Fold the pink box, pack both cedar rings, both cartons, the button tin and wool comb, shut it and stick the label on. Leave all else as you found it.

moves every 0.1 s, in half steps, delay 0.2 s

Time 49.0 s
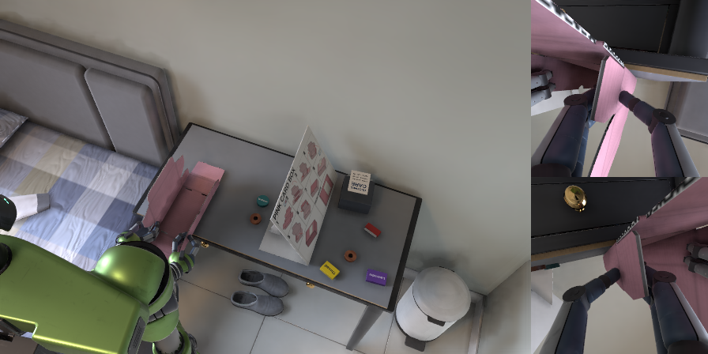C557 R432895442506530595401487511000t500494644i512508646m488508646e444832323 L400895455562530573422509562000t500506645i512493646m488492646e326833351

Rt500498500i500503500m500503500 Lt500503500i500498500m500497500
Rt500497499i500503499m500503499 Lt500503499i500497499m500497499
Rt500492500i500508500m500508500 Lt500508500i500492500m500493500
Rt500481500i500516500m500516500 Lt500518500i500484500m500485500
Rt500477500i500515500m500516500 Lt500524499i500483500m500484500
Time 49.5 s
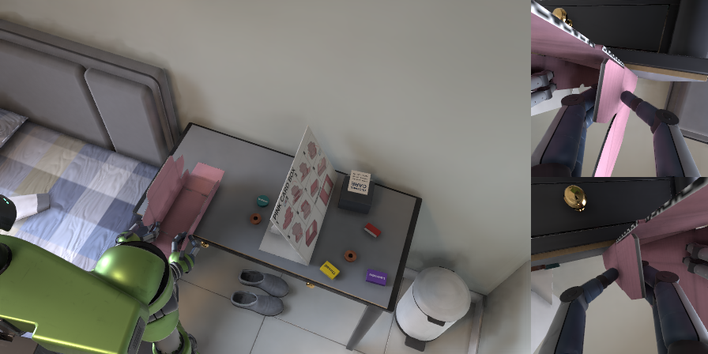C557 R432895442506530595401487511004t500489644i512511646m488511646e444832323 L400895455562530572422509563005t500511645i512490646m488488647e326833351

Rt500484500i500511500m500511500 Lt500518500
Rt500495500 Lt500506500
Rt500502500 Lt500498501
Rt500503501
hold
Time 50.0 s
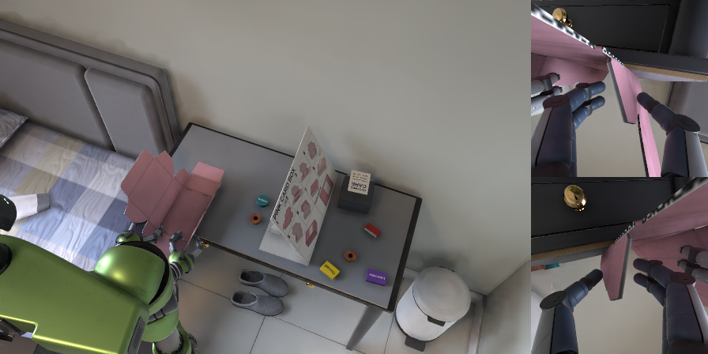C557 R432895442506530595401487511042t500468645i512527646m488527646e444832323 L400895455562530572423509563044t500533645i512472646m488472647e326833351

hold
R499494481 L491494488
R496486454 L477486471
R494478428 L463480455
R493472414 L455476445
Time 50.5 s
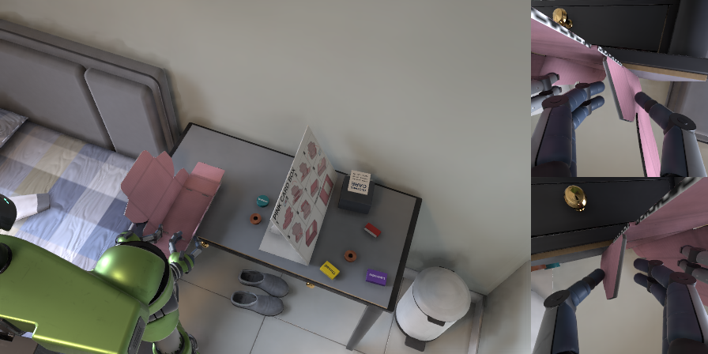C557 R432895441506530595401487511040t500471646i512528646m488527646e444832323 L400895454562530572423509563042t500530646i512471646m488471647e326833351

R496462411499504502500 L450474441
R503450415498508504500 L450474441
R518438446491520509500 L454466443497500505500
R535430490478532515500 L460452444494502515500
R548436538465540522500 L471442454487504527500
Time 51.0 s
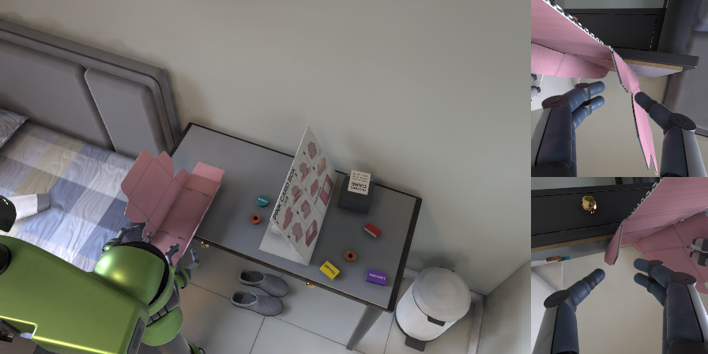C557 R432888424509531595402486513040t500471646i512528646m488527646e453829312 L391890443562530572422509563042t500530646i512471646m488471647e316830342

R552452567453540527500 L481446471479506539500
R547472588447532530500 L492456486473508545500
R545488600440520533500 L496468495468512546500
R542500610440508538500 L501476498464516544500
R543506617439496540500 L503482499462522541500
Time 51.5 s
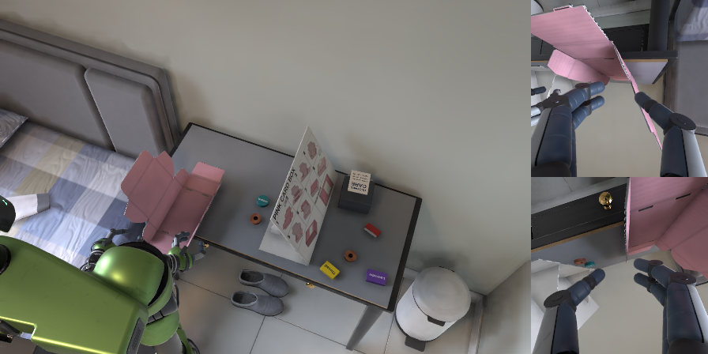C557 R441879432523557579411479541040t500471646i512528646m488528646e447831315 L386881436555551566423500564042t500530646i512471646m488471647e306827335

R543508620443488542500 L505482498461526538500
R545504621445480542500 L505480498463532534500
R549498618449474543500 L505476498466538532500
R553490611453468545500 L504472500468542528500
R552486600454466546500 L504466502472548526500
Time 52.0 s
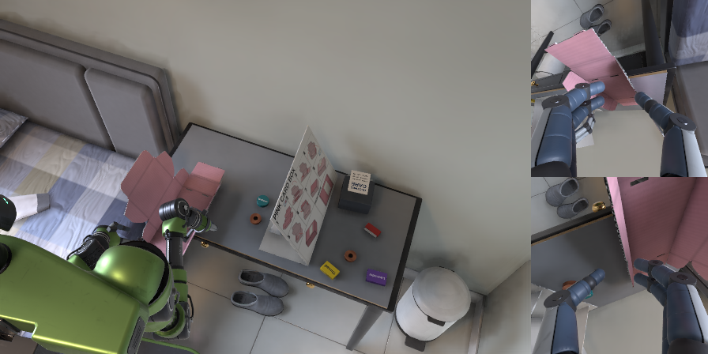C557 R448881453503585552416475547040t500471646i512528646m488528646e438832346 L386878436547577544433498574042t500530646i512471646m488471647e312829336

R549482589458464548500 L504458502477550521500
R532498570466468541500 L502452501483554518500
R506526547476478530500 L500450496487556516500
R486542525486488517500 L498454495493548512500
R484534509 L498470495496532507500
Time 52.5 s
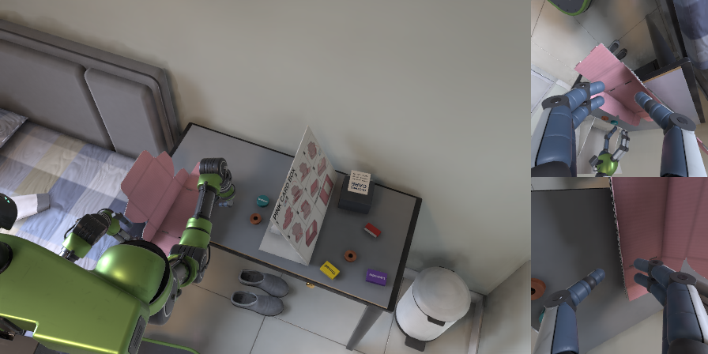C557 R457880474464592517416460537040t500471646i512528646m488528646e447818383 L387871436541591511463505593042t500530646i512471646m488471647e321831342

L497484496
hold
R499500497501500498500
R499500497
R498502499t500505500i500496500m500496500
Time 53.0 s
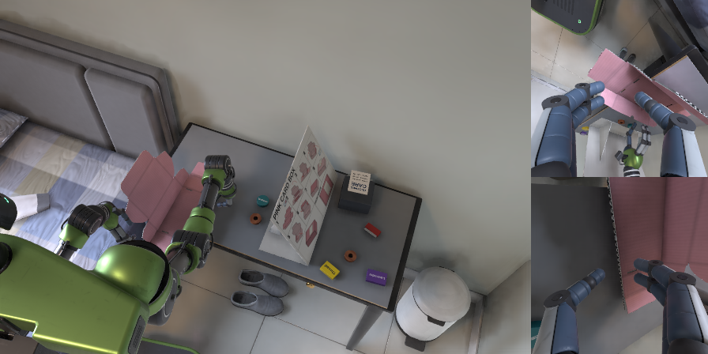C557 R455886476459590512417457536040t500471646i512528646m488528646e449812392 L387866435538592502480506598042t500530646i512471646m488471647e324832345

R492514502500498500500t500506500i500495500m500495500
R486530508t500506500
R480542512500496500500t500506500i500495500m500495500
R479544513t500506500i500495500m500495500
R485532510t500506500
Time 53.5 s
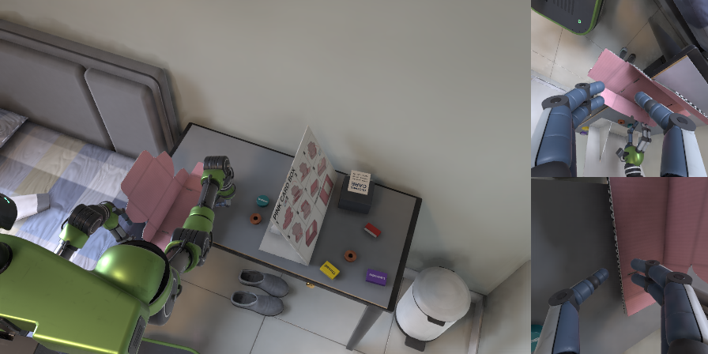C557 R454888477459590512417458535030t500476646i512524646m488523646e449811393 L387866435538592502480506598042t500530646i512471646m488471647e324832345

Rt500506500i500495500m500495500
Rt500506500i500495500m500495500
Rt500506500
Rt500506500i500495500m500495500
R499498497500498500500t500506500i500495500m500495500
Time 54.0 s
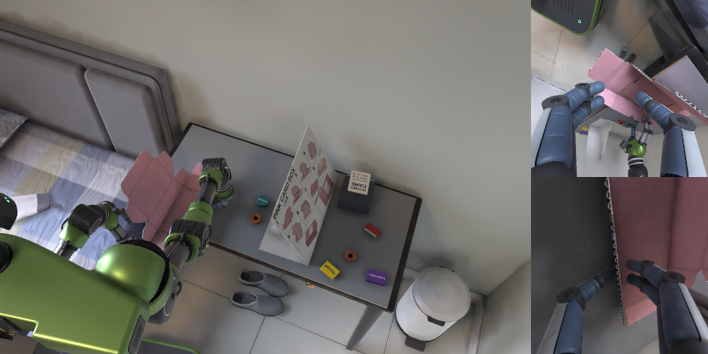C557 R451894479459590511416458534013t500486646i512516646m488516646e448806398 L387866435538592502480506598042t500530646i512471646m488471647e324832345

Rt500506500i500495500m500495500
R498498495500500500500i500495500m500495500
R500498484500510500500i500495500m500495500
R501498469500522500500t500502499i500499500m500499500
R502498446500538500500t500512494i500493497m500493497
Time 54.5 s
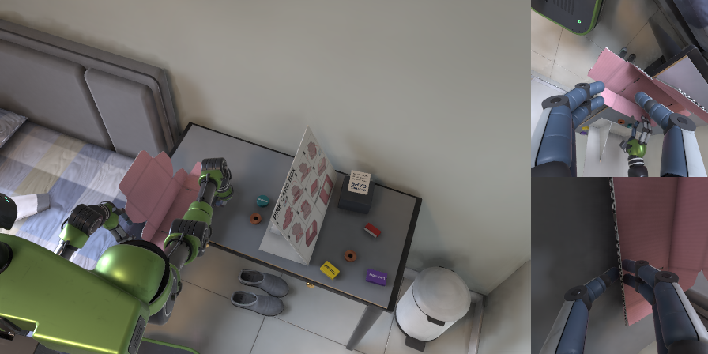C557 R451894479459590511416458534001t500493646i512510647m488510647e448806398 L387866435538592502480506598042t500530646i512471646m488471647e324832345

R500498429500550500500t500521488i500486493m500485493
R495498417500558500500t500527483i500480490m500479489
R490498415500562500500i500481490m500479489
R485498416500562500500i500481490
R479500418500564500500m500479489
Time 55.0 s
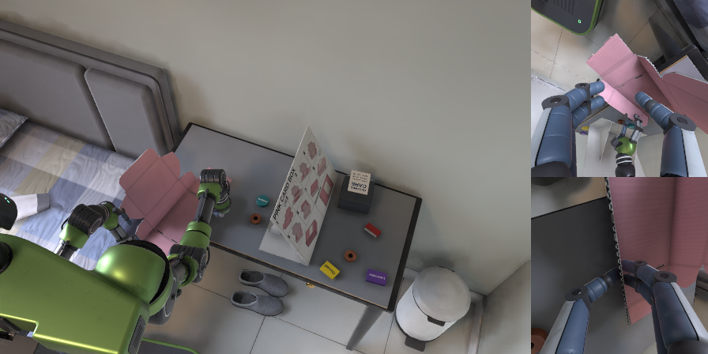C557 R452894468464591522429458557000t500495645i512509646m488510647e446818383 L387866435538592502480506598042t500530646i512471646m488471647e324832345

R471500420499564502500t500524485
R467500423499564502500
R461500426499562502500
R459500429499562502500
R453498435499564502500
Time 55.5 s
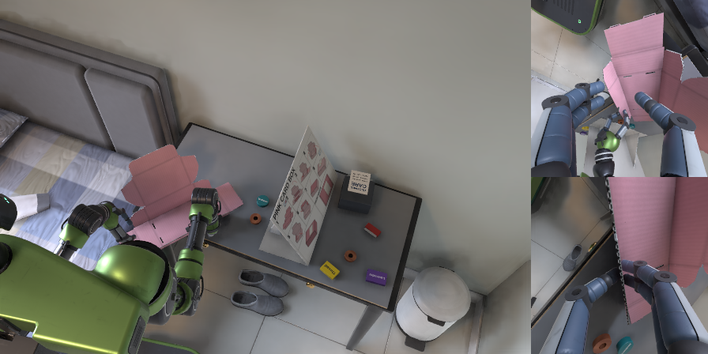C557 R448894454476591535457458580000t500495645i512508646m488509646e443828363 L387866435538592502480507598042t500530646i512471646m488471647e324832345

R449498440500564500500
R446500445500564500500
R443500450500564500500
R440500455501564503500
R439498462501562503500
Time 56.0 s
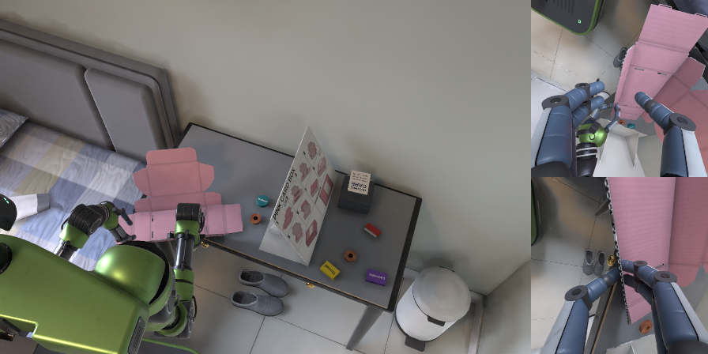C557 R438894440495590542499458591000t500495645i512508646m488510646e439832348 L387866435538592502480506598042t500530646i512471646m488471647e324832345

R446500470501554503500
R458500477499542502500
R473500487499526502500
R486498492
hold
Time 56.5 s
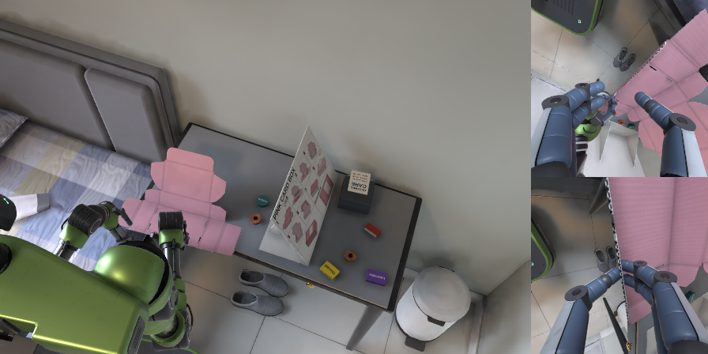C557 R427894434511590542532457584000t500495645i512508646m488509646e438832340 L387866435538592502480506598042t500530646i512471646m488471647e324832345

R499498497500502500500
hold
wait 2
Rm500478488 L503520540502504496500
L504540584505506491500
L497550622509506489500
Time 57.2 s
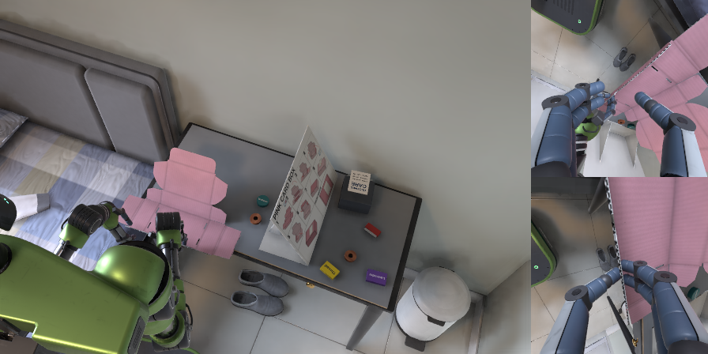C557 R426894434512590541536458583000t500495645i512508646m488509646e438832340 L387866435538592502480506598042t500530646i512471646m488471647e324832345

L485548635511504488500
L471542639514502487500
L461540641514500487500
L457538641514496487500
L455538640516494488500
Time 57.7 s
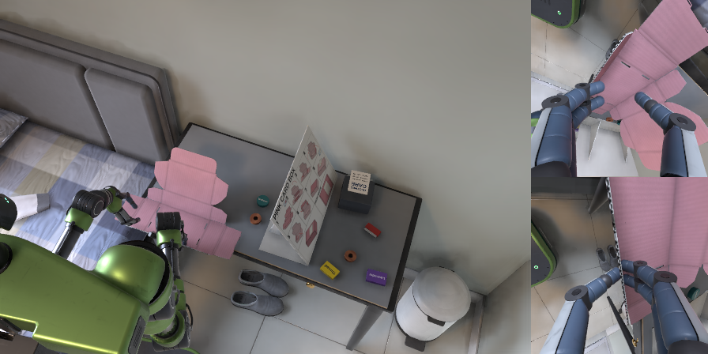C557 R427894434512590541536458583000t500495645i512508646m488509646e438832340 L385876459545589505484503599042t500530646i512471646m488471647e331833357

L459540640515494490500
L468544637515494490500
L492554626511496492500
L522564606508496493500
L560570556
